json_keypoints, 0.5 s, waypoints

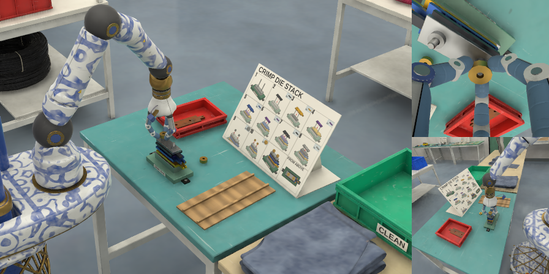R 451 32 123, 1 -1 -100, -7 100 -1, 22, tips 0 -18 145, 16 9 145, -17 12 146. Base. Camera -522 -1467 1279, 51 66 -55, 80 -60 1
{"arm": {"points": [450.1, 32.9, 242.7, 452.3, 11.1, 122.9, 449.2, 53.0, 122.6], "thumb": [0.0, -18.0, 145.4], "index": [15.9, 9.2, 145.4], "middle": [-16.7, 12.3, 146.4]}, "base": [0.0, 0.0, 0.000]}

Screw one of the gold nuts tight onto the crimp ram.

{"arm": {"points": [451.0, 31.4, 243.5, 440.2, 25.2, 123.4, 464.0, 37.6, 123.6], "thumb": [0.0, -11.1, 142.5], "index": [4.0, 3.8, 140.4], "middle": [-6.7, 0.3, 140.4]}, "base": [0.1, 0.1, 0.000]}
